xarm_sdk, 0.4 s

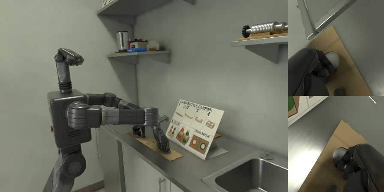R 513 -105 911, -1 17 -98, 5 -98 -17, 18, tips 17 24 106, 17 70 108, 6 43 75, -10 40 66, -22 39 60. L 499 163 909, 0 -11 -99, 6 -99 11, 18, tips 17 -25 107, 17 -71 108, 6 -43 74, -10 -40 67, -21 -39 60. Base. Camera -130 -1118 1507, 46 87 -19, 88 -47 -6
right.set_servo_cartesian([512.9, -104.8, 910.9, -169.9, -0.1, 3.1])
right.set_gripper_position(156)
right.move_thumb(17.0, 24.3, 106.5)
right.move_index(16.8, 70.4, 108.2)
right.move_middle(6.0, 43.4, 74.5)
right.move_ring(-10.0, 40.2, 66.4)
right.move_little(-21.6, 39.1, 59.9)
left.set_servo_cartesian([498.7, 162.7, 909.0, 173.6, 0.1, 3.3])
left.set_gripper_position(157)
left.move_thumb(16.7, -24.5, 106.6)
left.move_index(16.7, -70.9, 108.1)
left.move_middle(6.2, -43.5, 74.5)
left.move_ring(-9.8, -40.3, 66.5)
left.move_little(-21.5, -39.0, 60.0)
base.move(0.0, 0.0, 0.0)

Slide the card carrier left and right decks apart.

right.set_servo_cartesian([511.8, -96.9, 924.5, -166.9, -0.2, 3.2])
right.set_gripper_position(33)
right.move_thumb(17.0, 24.2, 106.5)
right.move_index(17.7, 64.3, 106.3)
right.move_middle(6.0, 44.1, 74.3)
right.move_ring(-10.1, 39.6, 66.0)
right.move_little(-21.4, 39.1, 60.0)
left.set_servo_cartesian([498.2, 153.2, 920.3, 180.6, 0.1, 3.0])
left.set_gripper_position(43)
left.move_thumb(16.7, -24.6, 106.6)
left.move_index(17.1, -65.2, 106.4)
left.move_middle(6.2, -43.6, 74.5)
left.move_ring(-9.8, -40.2, 66.5)
left.move_little(-20.4, -39.0, 59.6)
base.move(-0.1, -0.1, 0.0)
